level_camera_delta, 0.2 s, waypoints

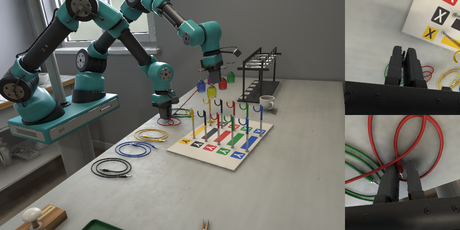R -69 444 1089, 0 100 -1, -76 0 -65, 16. L 154 304 1087, 12 99 -8, -44 -2 -90, 8. Camera 463, -3 38 93, 100 9 0

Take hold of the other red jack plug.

R498501494500498500500 L500500500500500500492
